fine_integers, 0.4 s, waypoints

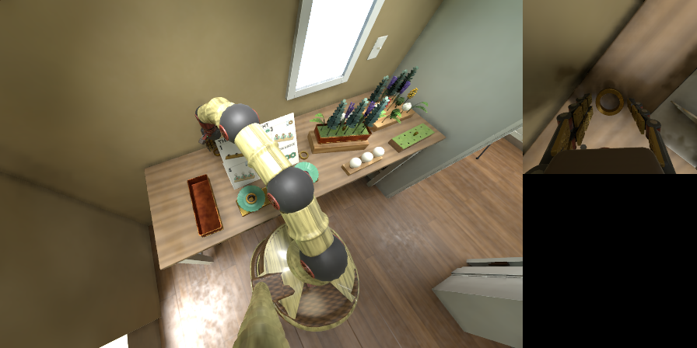R 721 307 33, 0 0 -100, -57 -82 -1, 69. Base. Camera 45 182 900, 46 -10 -88, -21 -98 0
72074,30716,3270,-29916,9426,-28,6870,0,0,0

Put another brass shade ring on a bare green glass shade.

72115,30753,2663,-29891,9421,-68,6868,73,13,1
